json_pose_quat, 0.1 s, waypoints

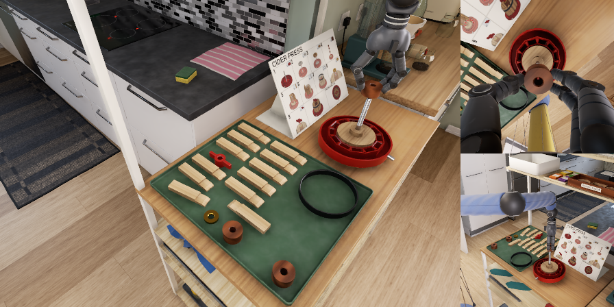R 742 -502 259, 0 -1 -100, -58 -81 1, 46, tips 0 -34 176, 15 34 178, -15 34 178. Base. Camera 295 296 736, 61 -38 -69, -53 -85 -1
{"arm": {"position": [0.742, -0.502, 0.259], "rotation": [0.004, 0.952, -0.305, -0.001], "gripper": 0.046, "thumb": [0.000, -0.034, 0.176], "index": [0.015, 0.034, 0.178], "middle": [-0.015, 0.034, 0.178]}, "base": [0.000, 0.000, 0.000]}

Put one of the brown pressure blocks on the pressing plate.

{"arm": {"position": [0.742, -0.501, 0.255], "rotation": [0.002, 0.952, -0.307, 0.003], "gripper": 0.031, "thumb": [0.000, -0.019, 0.172], "index": [0.015, 0.023, 0.176], "middle": [-0.015, 0.024, 0.176]}, "base": [0.000, 0.000, -0.001]}
